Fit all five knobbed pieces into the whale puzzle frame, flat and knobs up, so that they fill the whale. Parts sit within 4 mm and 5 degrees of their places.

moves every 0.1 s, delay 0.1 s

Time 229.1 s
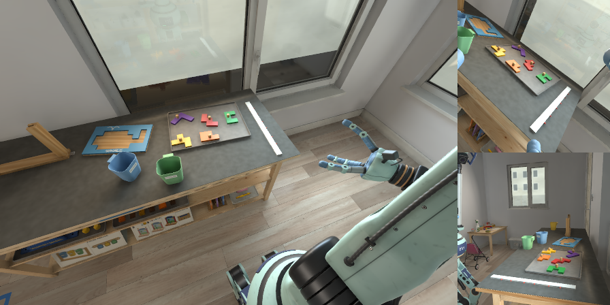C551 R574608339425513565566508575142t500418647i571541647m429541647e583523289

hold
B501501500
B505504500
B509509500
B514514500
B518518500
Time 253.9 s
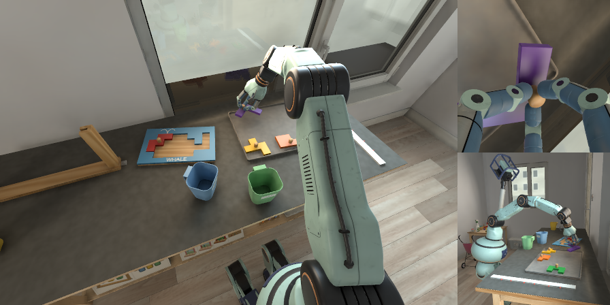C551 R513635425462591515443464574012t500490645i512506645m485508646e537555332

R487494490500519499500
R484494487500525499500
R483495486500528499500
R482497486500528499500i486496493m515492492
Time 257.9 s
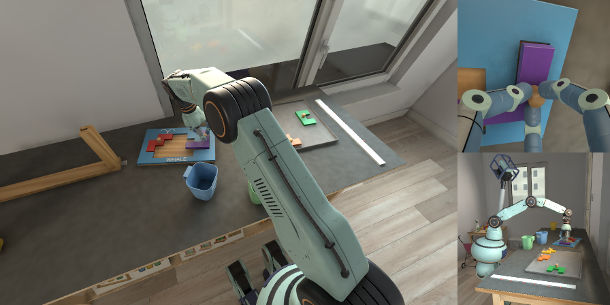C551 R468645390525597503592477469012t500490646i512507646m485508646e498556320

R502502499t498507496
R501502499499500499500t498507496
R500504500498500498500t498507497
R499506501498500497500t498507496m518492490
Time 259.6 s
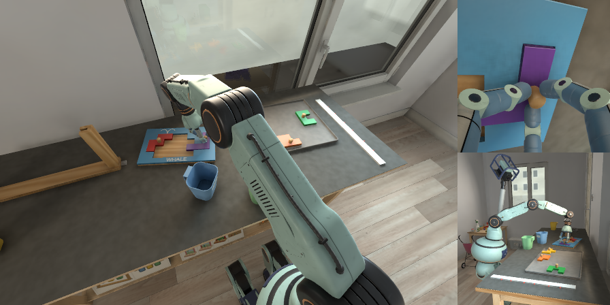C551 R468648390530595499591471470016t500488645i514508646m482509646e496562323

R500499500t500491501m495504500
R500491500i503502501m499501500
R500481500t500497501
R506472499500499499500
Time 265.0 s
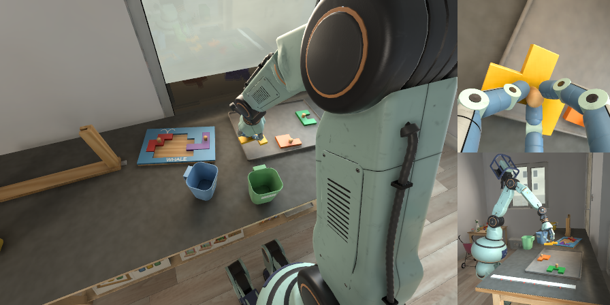C551 R517634380511591539596480521013t500486647i513508646m487508646e526518294

R443499505498474501500t500511494i489494494m513493493
R441500505498473501500t500512494i487493493m514491492
R441500505499473501500i487492493
R442500505499474501500
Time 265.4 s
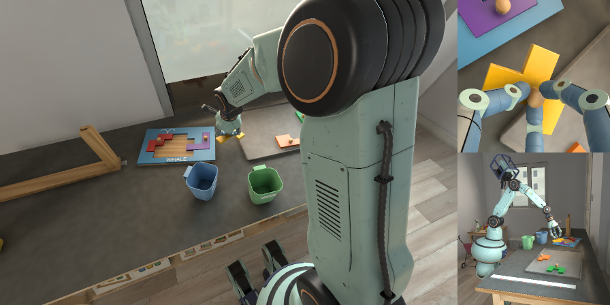C551 R490633383494593537578482559013t500487646i512508646m487509646e521521297

R440500505498473501500m515491492
R440501506498473501500
R440501506498472501500
R441500506499473500500
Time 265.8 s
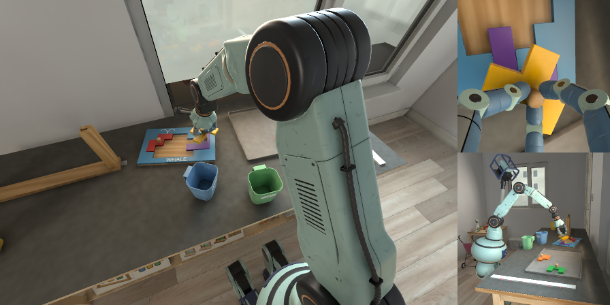C551 R464633385480593530550484585012t500487646i512508646m487508646e513527303

R442501506499474500500
R452510505499479500500
R466519504499484501500
R482524502499491501500
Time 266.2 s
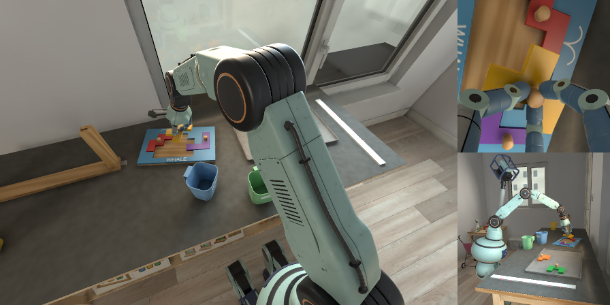C551 R440634387472594519515485598012t500487646i512508646m487508646e503540311

R494525501
R500517500t499510495i489494495m512492493
R501509500t499509496i491496496m510493494
Rt499509496
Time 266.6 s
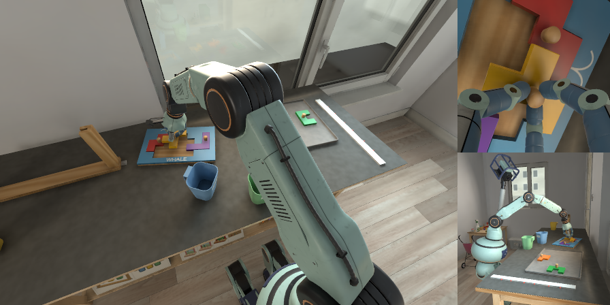C551 R435643388470594515508486599012t500487646i512508646m487508646e500547315

R501501500
Rt499509495
R500500500
hold
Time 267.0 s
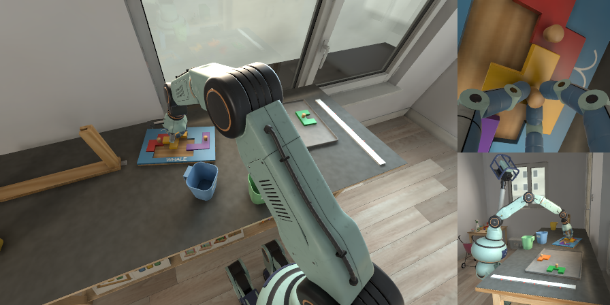C551 R435645388470594515508486599013t500487646i512509646m487509646e500547315

hold
hold
R499500500500499496500
R498501499499499492500
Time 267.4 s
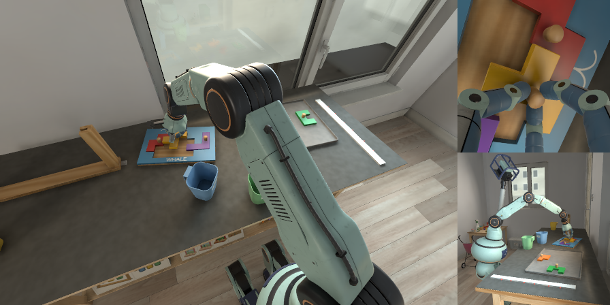C551 R435645388470594515508486599013t500488646i512509646m487509646e500547315

R498503499499499494500
R499505500
R499503501
R498502501
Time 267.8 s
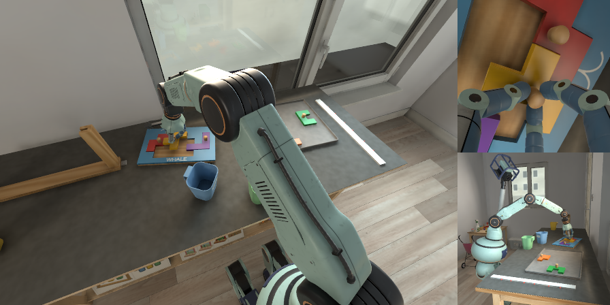C551 R435646387477596514505487599013t500488646i512509646m487509646e497550316

R499503501t499508496i492494496m512493494
R500505500501500501500
R501505499503500503500
R502505498504500504500
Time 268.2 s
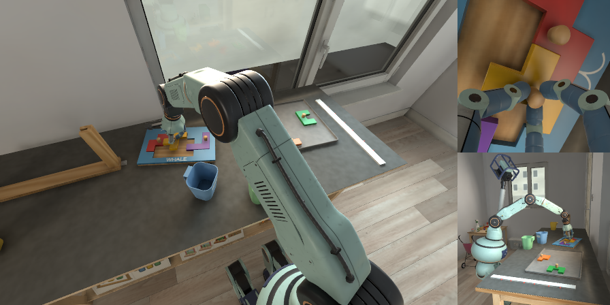C551 R434648388476596515506486599013t500487646i512508647m487509646e497551316

R502503499503500503500
R501502500
hold
Rt499509496
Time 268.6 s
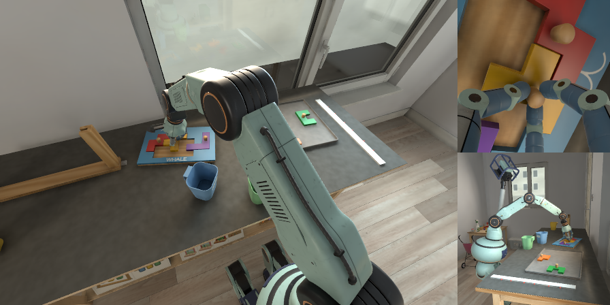C551 R435649387472594518506483598012t500488646i512508646m488509646e498548315

Rt499510495i489494494m513493493
Rt499511494i488494493m514492492
Rt499511494
Rt500505498i495497498m506496497
R500500501t500499500i501500500m499500500
Rt500497500i502501500m498501500
R500500501t500496500i504502500m496502500
R500499500t500491500i507504500m493504500
Rt500491500i505503500m495502500
R500492500t500492501
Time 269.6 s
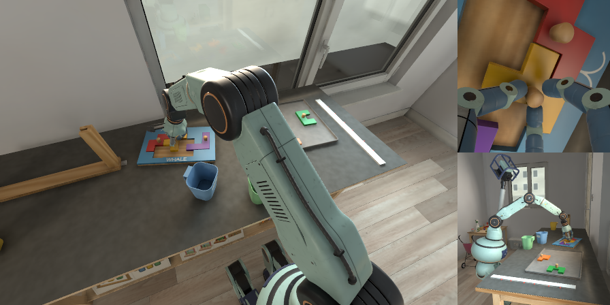C551 R435649388472594518506483598022t500482646i517510647m483511646e498548315

R500482500t500496501i501500500
R503472501500501501500t500500501
R508466502t500502500
R524472506500501501500
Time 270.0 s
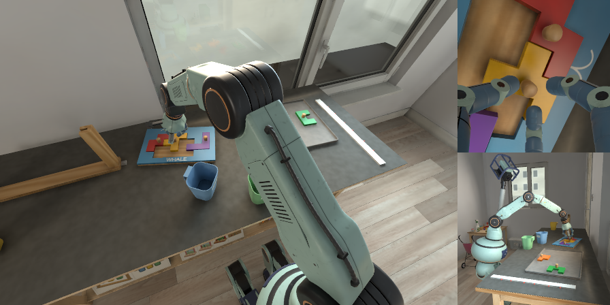C551 R435642388472594519507483598031t500475647i520512647m480512646e500545313

R543483512501501501500
R554494514501502502500
R559498515501503502500
R559500515501502502500
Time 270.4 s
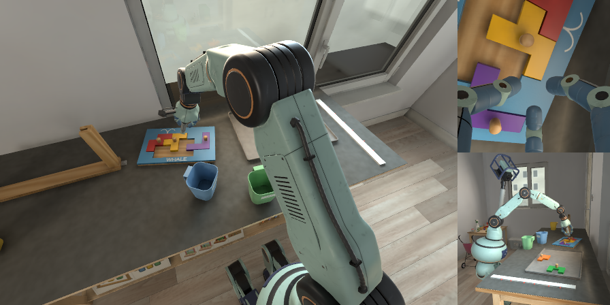C551 R452633392470593521509481598030t500477647i520512647m480512646e509537312

R559500516502502502500
R560500516502502502500
R560500516502503502500
R560500516501503502500
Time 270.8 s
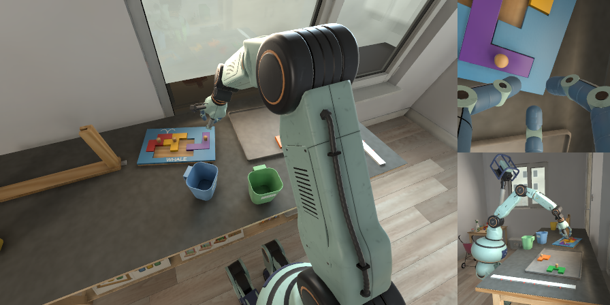C551 R477633398467591524513479597030t500477647i520512647m480512646e520532312

R558500515501502501500
R558500515502502501500
R559501515502503502500
R559501516502503502500
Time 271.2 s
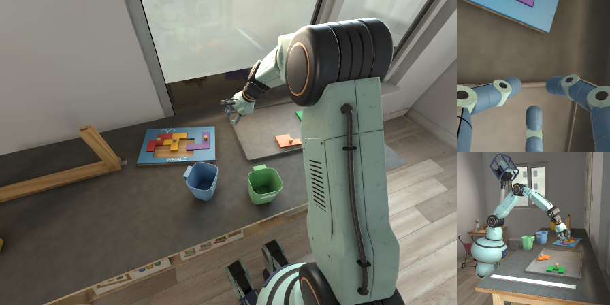C551 R503633405466590527517478596030t500477647i520512647m480512646e531532314

R559500516502502502500
R559500516502502502500
R560500515501502502500
R559500515501503502500
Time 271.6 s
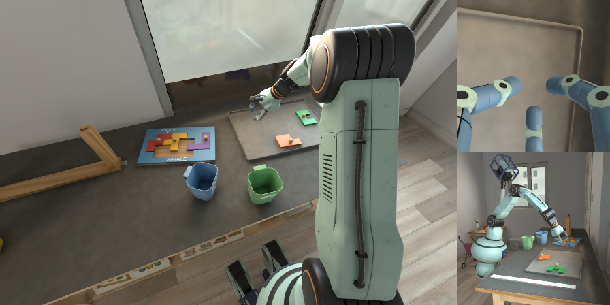C551 R529633412463588531521476595030t500477647i520512647m480512646e542534318

R558501515502503501500
R559501516503503501500
R558500516502502502500
R559500515502502502500
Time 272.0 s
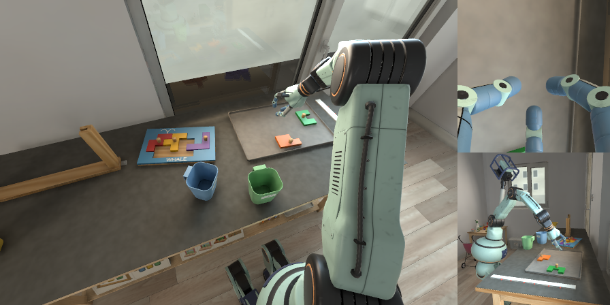C551 R555633418462586534526474593030t500477647i520512647m480512646e554541323

R560501515502503502500
R554504514502503502500
R549509513502502502500
R534515509502501501500
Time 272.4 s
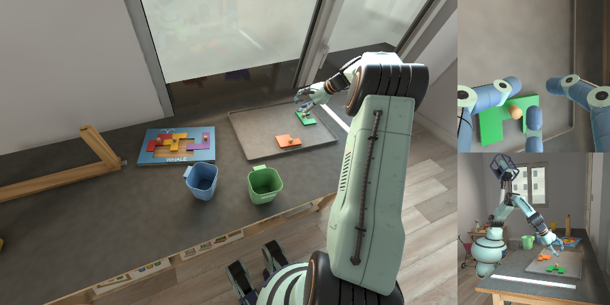C551 R580634425460584537530473592030t500477647i520512647m480512646e569553328

R514519504
R502516501
R499508500
R500503500
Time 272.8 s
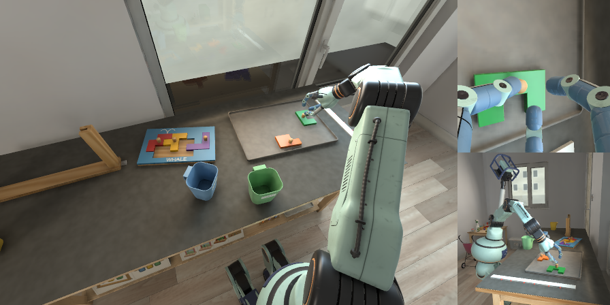C551 R589640427460583539530472591030t500477647i520512647m480512646e575562330

hold
hold
hold
R499507500
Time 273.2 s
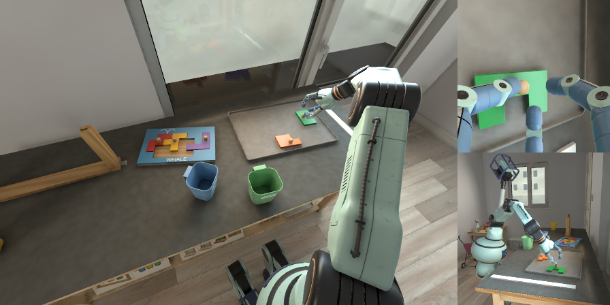C551 R589641427460583539531472591030t500477647i520512647m480512646e575562330

R497515501
R497518501
R499516500
R500510500
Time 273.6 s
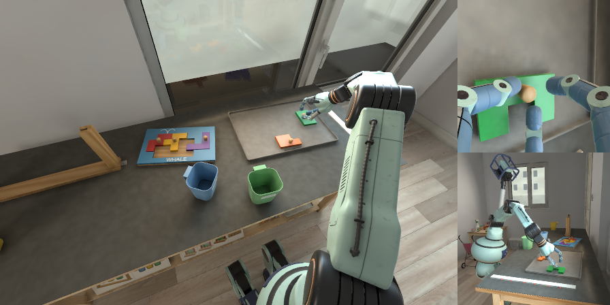C551 R588647427460583539530472591030t500477647i520512647m480512646e575564331

R500503500
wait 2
R500501500t500504500i496497500m504497500
R499502500
R499502500t500504500i495497500
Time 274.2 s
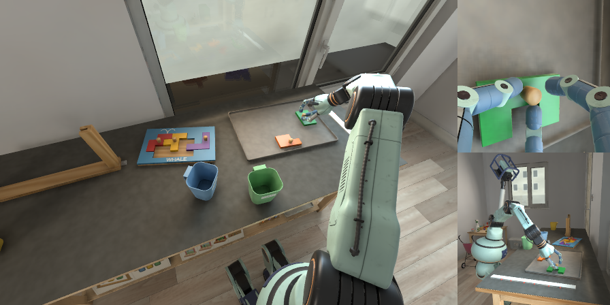C551 R588649427460583539531472591025t500480646i518510647m482511646e575565331

Rt500504501i495498500m504498500
Ri495498500m504498500
Rt500504500i495497500m504498500
Rt500502499i496498498m503498499
Rt500506496i491494494m508495495
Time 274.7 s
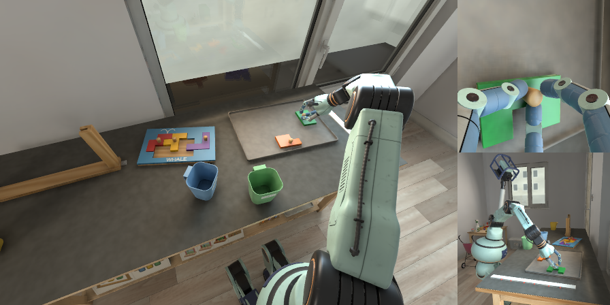C551 R588649427460583539531472591016t500484647i514508648m486508647e575565331

Rt500511495i486491491m514492492
R500499500t500508496i489493493m510494494
R500493500i490494494
R500485500499500499500
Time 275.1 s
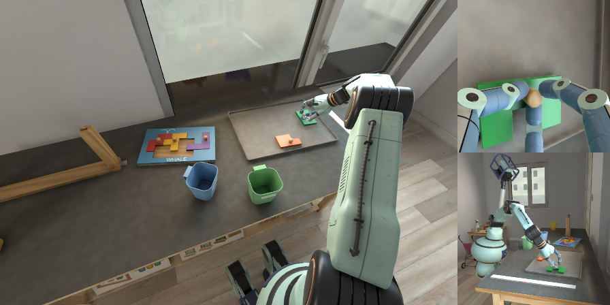C551 R588649427460583539531472591014t500485646i513507646m487508646e575565331

R500477500498500498500
R500473500498500498500
R500475500498500498500
R500482500i492496496m509493495
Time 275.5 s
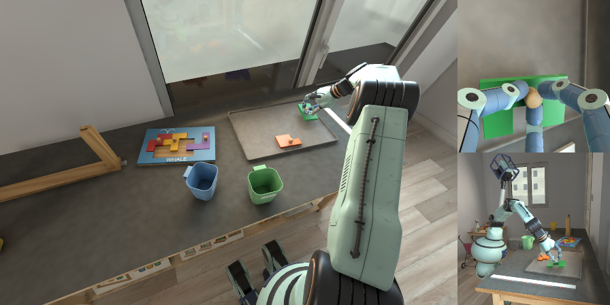C551 R588639427462585537530473592013t500485646i512507645m487508646e574561330

R500490501
hold
R500500500
hold
R498499499
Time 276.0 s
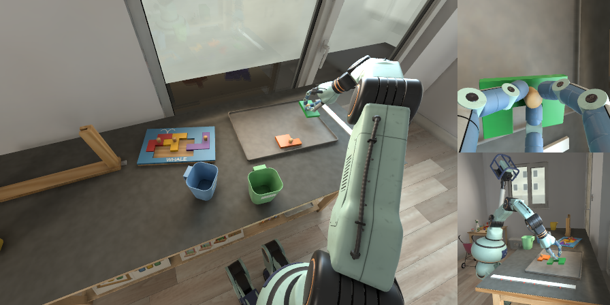C551 R588635427463585536530474592013t500485646i512507646m487508646e573560329

R489497496
R478494493499501499500
R462492487
R449492483498502499500m509492495
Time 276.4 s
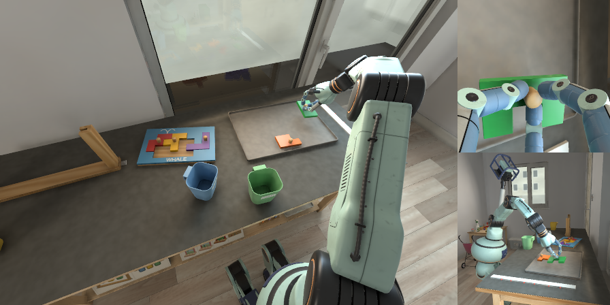C551 R583634425463586536530474592013t500485646i512507645m487508646e570555328

R441495480498502498500t500508496i492495496m509491494
R441499480498502498500t500510495i490494495m511491493
R440500480498502499500t500511495i489494495m513490492
R439499479498501499500i489493494
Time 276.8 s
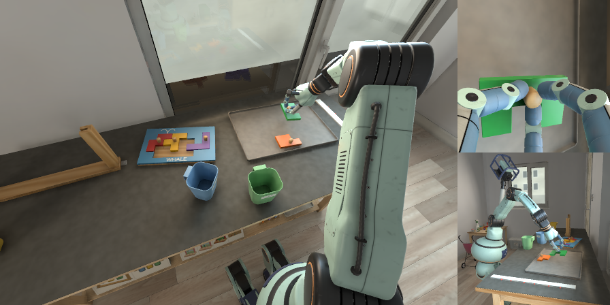C551 R560632418467587536532475591013t500485646i511507645m486507646e555540322

R440499479498501499500
R441500480498502499500t500512494m514490491
R440500480498502499500t500510495i492495495m511491493
R440500480498501499500t500509496i493496497m510492494
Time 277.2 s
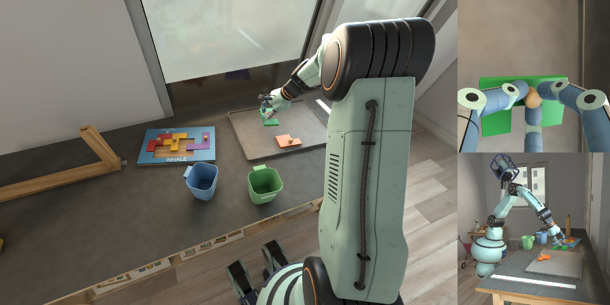C551 R533632409469589535535476591012t500485646i511506646m486507646e541531314

R440499480498501499500t500508496i494496497m509492494
R440499480498502499500
R439500479498502499500
R440500480498502499500
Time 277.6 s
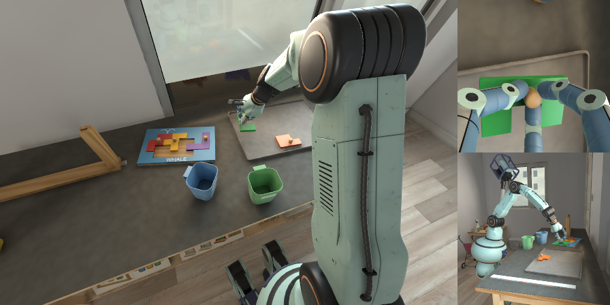C551 R506632400472590533536478591013t500485646i511507646m486507646e530526308

R439500480
R439499480498501499500
R440499479498502499500t500509496i493495496m510492494
R439500479498502500500i494496497m509492495
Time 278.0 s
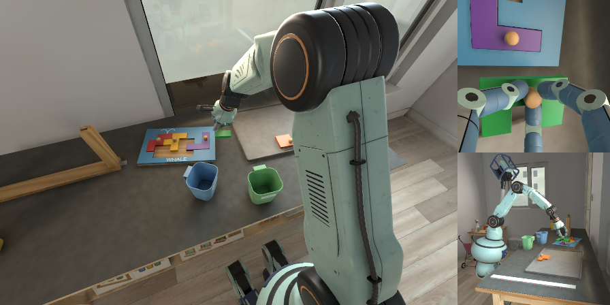C551 R480632392475591531538480590013t500485646i511507646m486507646e521526305

R440500480498502500500
R441502480498502499500
R450509483
R461517487499501500500i495496497m509492494
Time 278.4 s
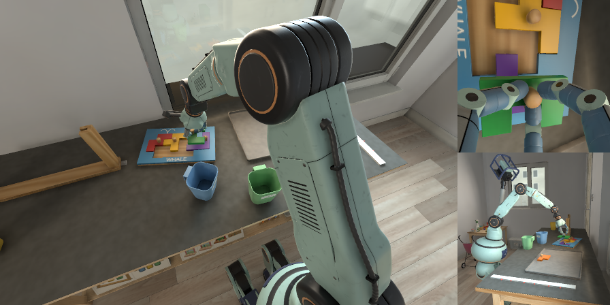C551 R454633383477593530541481589013t500485646i511507646m486507646e510529303

R479523493
R493525497
R500519499t499509496
R501510500t499509496
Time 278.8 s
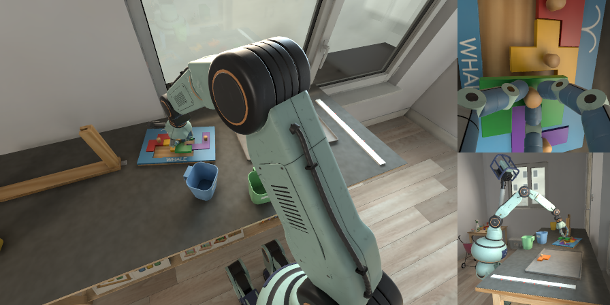C551 R443642379478593529541482589013t500485646i511506646m486507646e503535306

Rt499509496
R500501500t499509496
hold
hold
